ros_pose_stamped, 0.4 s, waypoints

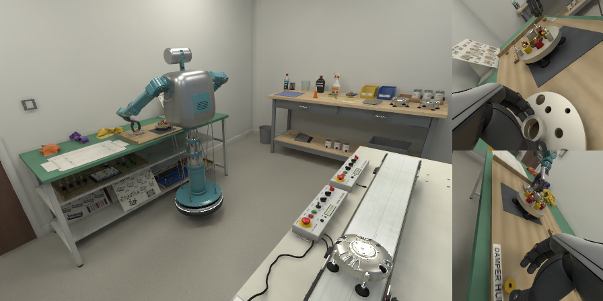R 298 -293 70, 0 0 -100, 65 76 0, 38, tips 15 20 124, 24 74 126, 6 73 125. L 532 238 46, 0 0 -100, -18 98 0, 42, tips 15 -18 125, 24 -75 126, 6 -75 126. Base. Camera -1534 1245 739, 62 -67 -41, -75 -66 -4
right_pose: {position: {x: 0.2984, y: -0.2930, z: 0.0696}, orientation: {x: 0.344, y: 0.939, z: 0.000, w: 0.000}}
right_gripper: {position: 0.0383}
right_thumb: {thumb_x: 0.0152, thumb_y: 0.0202, thumb_z: 0.1243}
right_index: {index_x: 0.0239, index_y: 0.0738, index_z: 0.1259}
right_middle: {middle_x: 0.0062, middle_y: 0.0732, middle_z: 0.1251}
left_pose: {position: {x: 0.5316, y: 0.2376, z: 0.0462}, orientation: {x: -0.093, y: 0.996, z: 0.001, w: 0.000}}
left_gripper: {position: 0.0424}
left_thumb: {thumb_x: 0.0152, thumb_y: -0.0176, thumb_z: 0.1246}
left_index: {index_x: 0.0237, index_y: -0.0746, index_z: 0.1257}
left_middle: {middle_x: 0.0062, middle_y: -0.0753, middle_z: 0.1256}
base: {forward: 0.0000, left: 0.0000, turn_left: 0.000}

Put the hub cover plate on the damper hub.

right_pose: {position: {x: 0.2984, y: -0.2929, z: 0.0696}, orientation: {x: 0.344, y: 0.939, z: 0.000, w: 0.000}}
right_gripper: {position: 0.0377}
right_thumb: {thumb_x: 0.0153, thumb_y: 0.0206, thumb_z: 0.1249}
right_index: {index_x: 0.0238, index_y: 0.0737, index_z: 0.1259}
right_middle: {middle_x: 0.0069, middle_y: 0.0733, middle_z: 0.1249}
left_pose: {position: {x: 0.5314, y: 0.2382, z: 0.0464}, orientation: {x: -0.093, y: 0.996, z: 0.001, w: 0.000}}
left_gripper: {position: 0.0226}
left_thumb: {thumb_x: 0.0162, thumb_y: -0.0328, thumb_z: 0.1217}
left_index: {index_x: 0.0230, index_y: -0.0649, index_z: 0.1237}
left_middle: {middle_x: 0.0062, middle_y: -0.0679, middle_z: 0.1233}
